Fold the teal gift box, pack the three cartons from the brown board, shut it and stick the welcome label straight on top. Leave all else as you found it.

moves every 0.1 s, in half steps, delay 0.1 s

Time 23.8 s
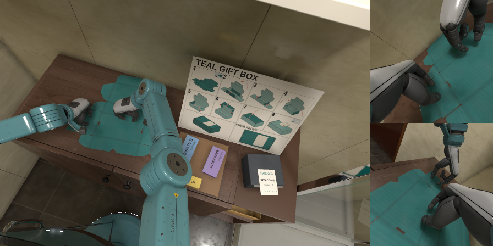C565 R462692339502600499401502515012t516528624i515566625m506544574e501624273 L425693338499600498485498401012t515473624i516435626m506456575e354645284

Re498500501
hold
hold
R498500494 L498500497 B502500500
R497500490 L497500490 B505500500
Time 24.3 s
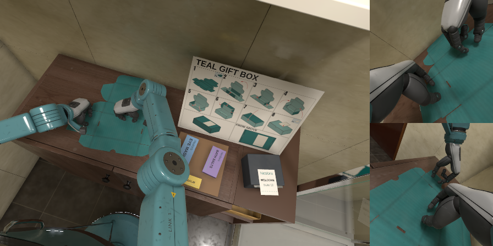C565 R463693340502600500401502515012t516528624i515566625m506544574e500624274 L425693338499600498485498401012t515473624i516435626m506456575e354645284

R498502484 L497500485 B508500500
R497500482 L495502484 B509500500
R495500484 L494502485 B508500500
R496500488 L496500488 B506500500
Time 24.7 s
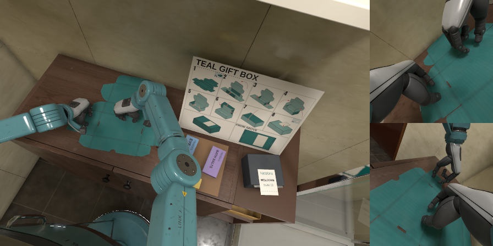C565 R463693340503600500401503515012t516528624i515566625m506544574e508628274 L425693338499600498485498401012t515473624i516435626m506456575e354646285

hold
L500500497
hold
hold
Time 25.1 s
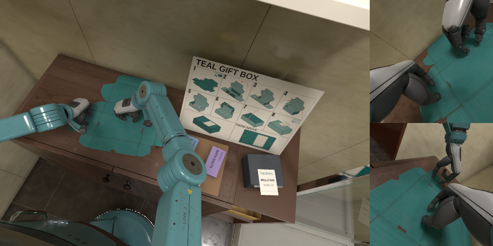C565 R463693340503600500401503515012t516528624i515566625m506544574e511630275 L425693338499600498485498401012t515473624i516435626m506456575e353646286

hold
R500518500 L501512502
R500530500e482498503 L500522500
R500524500e488496504 L498526501
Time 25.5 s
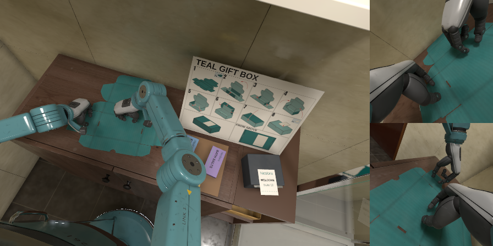C565 R463694339502600500401502515012t516528624i515566625m506544574e510630275 L425693338499600498485498401012t515473624i516435626m506456575e353646286

L498520501
R497506502500504497500 L496512508500504500500
R491506501499510498500i499503500 L488510514497510500500i499498500
R485506503500514500500e509502499 L482510520498514501500i499496500
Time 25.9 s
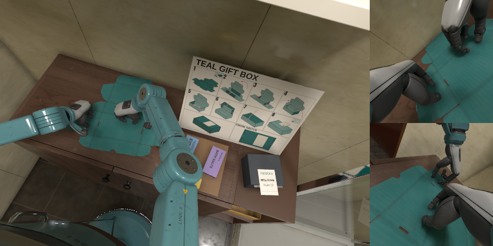C565 R462696340502600500401502516011t516528624i516564625m506544574e508629275 L424696339500600498484498401011t515473624i516437625m506456575e353647285

R482506503500514500500i499505501e510500500 L478508524498514501500i499494501
R481506501500514500500i499506502e507500500 L479508522498514501500i499493501
R484506502500512500500e506502498 L481508518498512501500t498499500
Ri499507502 L487508512i498492502
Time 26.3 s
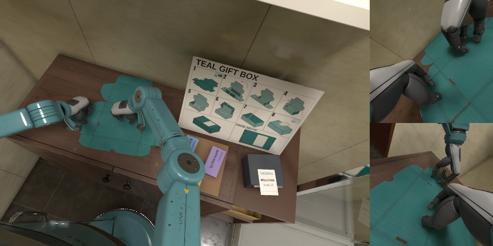C565 R459696340502600500403502526011t515527625i515563624m506544574e510629275 L422697343500600497474498404011t516473624i516437624m506456575e350643286

Ri499508502 L492504506
R497512500499502498500i499509501 L494482505t498500500i498492502
R497516500i499510501 L496458501501500502500t499500500i498493501
R499516498i499512502 L506448491504500499500t501500500i499500500
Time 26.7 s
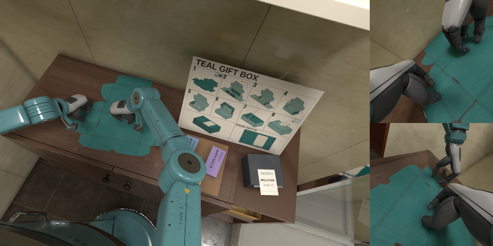C565 R458696340502600500404502529011t515527625i516562625m506544574e510629275 L420695344499600497471497404014t515473624i515431626m506456575e349642287

R500516497i498512502 L515458479508500497500t501500500i501503499
Ri498512502 L526478461518500494500i501504499
Rt499501500i498513502 L538496443527500493500
Ri498514503 L548504430530500491500
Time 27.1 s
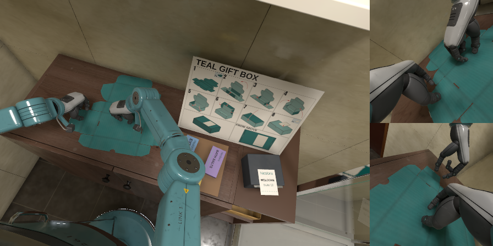C565 R458696340502600500404502529012t516527624i516563624m506544574e510629275 L423686340501600505471505404013t515473624i515432625m506456575e347642286

L552504425532500489500e516546457
Ri497515503 L551504424535500490500e520546453
L549506425533500491500
Ri497517502 L549508428532500489500
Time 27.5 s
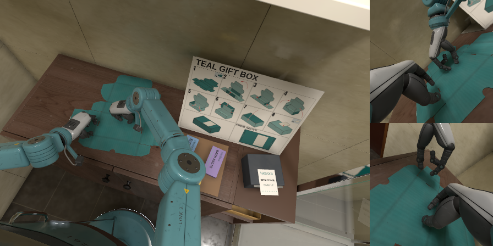C565 R458696340502600500404502529011t515528624i516563625m506544574e510629275 L435687322509594532473533410013t515473624i515433625m506457574e352654273

L545506436530500491500
Ri497518502 L536504447524500492500
Ri497519502 L526504461518500494500
L516504481
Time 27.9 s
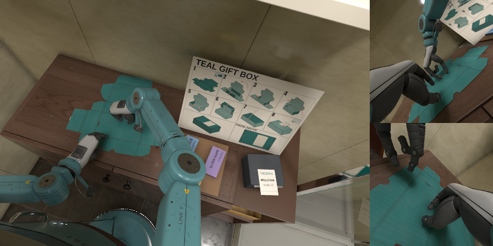C565 R458696340502600500404502529011t515528624i515563625m506544574e510629275 L444687311515586548475550417013t515473624i515433625m506457574e357660265

Ri497520502
L500500503500500500500
Ri497521501
L504502502500498500500
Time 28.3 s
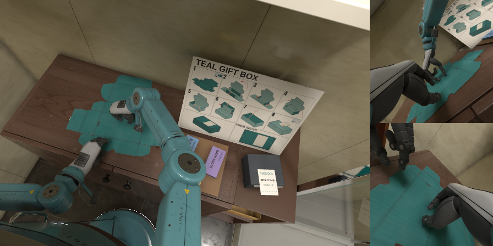C565 R458696340502600500404502529011t515528624i515563625m506544574e510629275 L446687308516584552476554420013t515473624i515433625m506457574e358662262

R501518494i498520501 L528512502500488500500e548520495
R503520490 L552520500500478500500e585532485
L548530502500480500500e577526484
Ri500511501 L528536504500488500500e546512489
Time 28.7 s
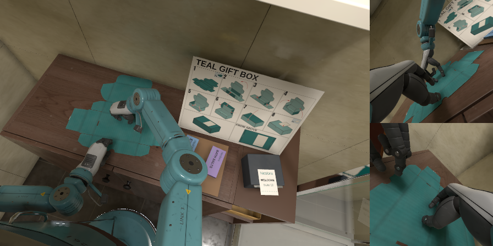C565 R458696340501600500405501530014t515528624i515569625m506544574e512630274 L451690308511584553483555418013t515473624i515433625m506457574e368666261

Rt501505499i501497500m500500499 L509526506
Rt501511497i502489498m500500497
Rt502517495i503484496
Ri502485497m500500497
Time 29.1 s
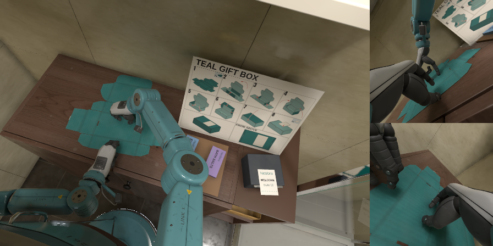C565 R458696340501600500405501530010t515531624i515568624m506544573e512630274 L455694309508584554487555417012t515472624i515433625m506457574e374667260

Rt500506498i501492498m500500497 L501500502
Rt500497501i500501501m500500497 L502500503t500501500
R506516495t498485504i498512504m500500502 L503502515
R506520495t499485504i498514505m500500502 L504502522
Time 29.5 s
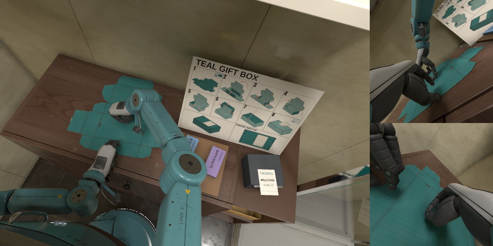C565 R457697340502600500404501530000t516542620i517556622m506544569e511630274 L455694309508584554487555417013t515473624i515433625m506457574e374667260

R501502502500500500500t499484504i498516505m500500502 L501502502t501498500
Rt499485503i498517504m500500502 Lt502495499
Ri498516503
Rt499500500m500500502 Lt501497500
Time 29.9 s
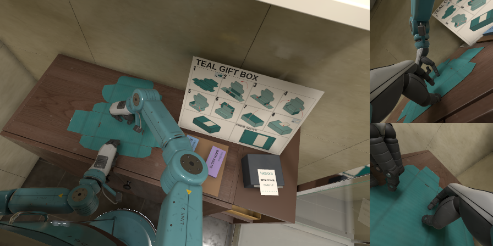C565 R458696340501600500405501530013t515526625i516565625m507543572e512630274 L456694310508584554487554417014t515474624i515433625m506457574e375667260

Rt500504499i498511501m500500502
Lt500499500
R499518496 L500502507
R503526490496498495500i499507501 L502502516
